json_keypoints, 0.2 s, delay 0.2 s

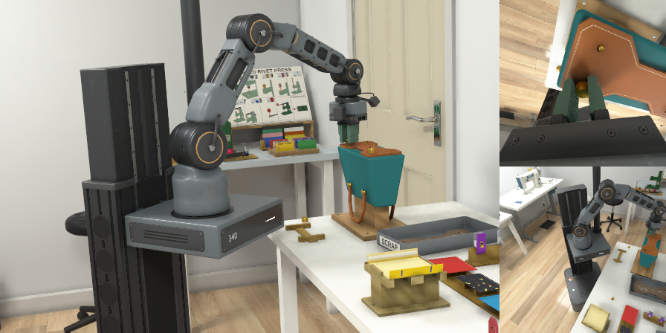R 251 455 242, 0 0 -100, 97 -23 0, 17. Base. Camera 1114 -1377 543, -54 82 -18, 84 54 -6
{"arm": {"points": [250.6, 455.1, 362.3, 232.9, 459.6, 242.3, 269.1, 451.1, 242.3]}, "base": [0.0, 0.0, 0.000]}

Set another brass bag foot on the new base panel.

{"arm": {"points": [249.1, 454.2, 364.2, 224.1, 457.8, 244.0, 276.0, 452.3, 244.3]}, "base": [0.1, 0.0, 0.000]}
